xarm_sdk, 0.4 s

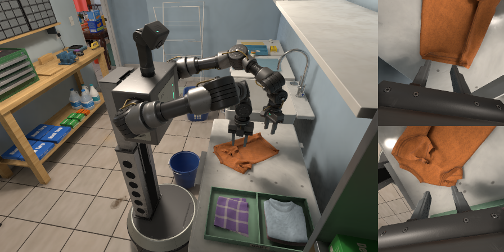R 490 -27 998, 0 0 -100, 100 -1 0, 44. L 638 141 983, -1 0 -100, -61 79 0, 42. Base. Camera 498 -886 1713, -23 78 -58, 97 26 -4
right.set_servo_cartesian([490.0, -26.6, 998.3, -179.9, 0.0, 89.6])
right.set_gripper_position(342)
left.set_servo_cartesian([638.2, 141.0, 982.6, 179.8, -0.3, -142.1])
left.set_gripper_position(327)
base.move(0.0, 0.0, 0.0)

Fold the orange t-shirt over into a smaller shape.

right.set_servo_cartesian([497.2, -31.9, 987.1, -179.8, -0.1, 107.3])
right.set_gripper_position(341)
left.set_servo_cartesian([647.9, 133.5, 968.9, 179.9, -0.2, -142.1])
left.set_gripper_position(304)
